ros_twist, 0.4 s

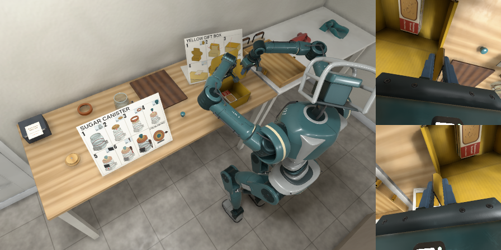R 536 -104 194, 18 0 -98, 2 100 0, 19. L 529 110 196, 18 1 -98, -7 100 -1, 18. Base. Camera -166 822 1159, 45 -35 -82, -53 -85 7

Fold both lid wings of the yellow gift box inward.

right_twist: {linear: {x: -0.001, y: 0.009, z: 0.009}, angular: {x: 0.00, y: 0.18, z: -0.01}}
right_gripper: {position: 0.018}
left_twist: {linear: {x: 0.002, y: -0.008, z: 0.011}, angular: {x: -0.01, y: 0.17, z: 0.01}}
left_gripper: {position: 0.018}
cmd_vel: {linear: {x: 0.000, y: 0.000}, angular: {z: 0.000}}
